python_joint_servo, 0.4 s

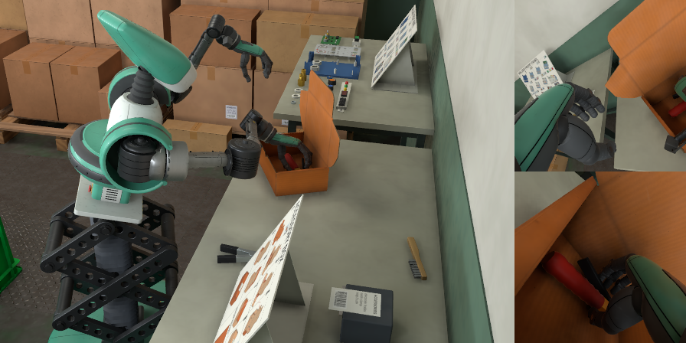R joints 95 -8 -94 73 26 -97 73, 587 112 22, 24 -40 -89, 97 5 24, 42, tips 13 24 123, 21 82 125, 4 79 126, -12 74 122, -28 77 109. L joints 60 61 1 126 64 -106 33, 482 318 275, 18 0 -98, -98 -3 -18, 47, tips 15 -16 124, 21 -78 125, 4 -78 125, -12 -78 122, -28 -80 109. Torso joints 142. Base. Camera 157 -1586 993, 15 86 -49, 99 -16 2
right.servo_j([1.652, -0.147, -1.643, 1.270, 0.459, -1.693, 1.271])
right.gripper.move(0.042)
right.move_thumb(0.013, 0.024, 0.123)
right.move_index(0.021, 0.082, 0.125)
right.move_middle(0.004, 0.079, 0.126)
right.move_ring(-0.012, 0.074, 0.122)
right.move_little(-0.028, 0.077, 0.109)
left.servo_j([1.044, 1.062, 0.024, 2.206, 1.121, -1.847, 0.578])
left.gripper.move(0.047)
left.move_thumb(0.015, -0.016, 0.124)
left.move_index(0.021, -0.078, 0.125)
left.move_middle(0.004, -0.078, 0.125)
left.move_ring(-0.012, -0.078, 0.122)
left.move_little(-0.028, -0.080, 0.109)
torso.move(0.142)
base.move(0.000, 0.000, 0.000)

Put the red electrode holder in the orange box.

right.servo_j([1.650, -0.146, -1.645, 1.272, 0.457, -1.692, 1.273])
right.gripper.move(0.074)
right.move_thumb(0.016, -0.001, 0.124)
right.move_index(0.021, 0.090, 0.125)
right.move_middle(0.004, 0.087, 0.125)
right.move_ring(-0.012, 0.086, 0.122)
right.move_little(-0.028, 0.088, 0.109)
left.servo_j([1.045, 1.062, 0.023, 2.205, 1.121, -1.847, 0.578])
left.move_index(0.021, -0.078, 0.126)
left.move_little(-0.028, -0.081, 0.109)
